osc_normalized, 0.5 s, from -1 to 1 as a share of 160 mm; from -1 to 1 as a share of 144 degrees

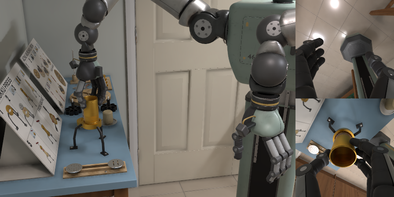R 382 -539 177, 0 0 -100, -99 14 0, 45, tips 0 -35 145, 23 19 147, 0 28 146, -23 17 146. L 511 54 175, 0 -1 -100, -38 -92 0, 88, tips 0 54 145, 23 -52 147, 0 -52 147, -23 -52 147. Base. Camera 1260 174 620, -81 -45 -36, -48 88 -1

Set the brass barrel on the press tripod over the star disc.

[0.015, 0.012, -0.008, 0.005, 0.000, -0.417, 0.51, 0.000, 0.000, 0.000, 0.000, 0.000, 0.000, 0.000, 0.000, 0.000, 0.000, 0.000, 0.000, 0.000, 0.000, 0.000, 0.000, 0.000, 0.000, -0.41, 0.000, 0.000, 0.000, 0.000, 0.000, 0.000, 0.000, 0.000, 0.000, 0.000, 0.000, 0.000, 0.000, 0.000, 0.000]
